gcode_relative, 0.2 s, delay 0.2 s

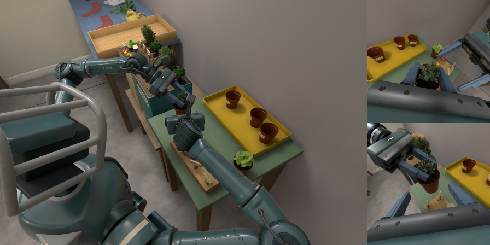R 426 -35 234, 60 62 -51, 72 -69 0, 95. L 480 8 247, 24 -81 -53, -96 -29 1, 46. Base. Camera 61 -384 770, 48 46 -75, 65 -76 -5

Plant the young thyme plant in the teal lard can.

T1 G91 G1 X9.1 Y8.0 Z-5.6 A0.5 B0.1 C0.0 S82.3
T2 G91 G1 X0.0 Y0.0 Z0.0 A0.0 B0.0 C0.0 S42.8
